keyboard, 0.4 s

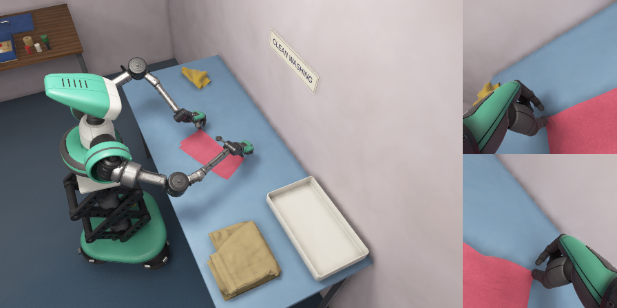R 99 1483 1217, 8 99 11, 63 -14 76, 1, tips 15 35 125, 16 59 126, 7 44 71, -10 40 64, -22 40 56. L -140 1482 1419, 9 99 11, -63 15 -76, 2, tips 15 -34 124, 16 -60 125, 6 -43 73, -10 -41 63, -21 -39 58. Base. Camera 2320, 2 77 63, 100 -2 0

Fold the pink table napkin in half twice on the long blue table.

R> a5 r40 s6 k1 e1 z16 thumb -1 -6 0 index 0 6 0 middle 0 -2 2 ring 0 -1 2 little 0 1 2 L> a4 r41 s7 k1 e2 z15 thumb 0 4 0 index 0 -4 -1 ring 0 0 4
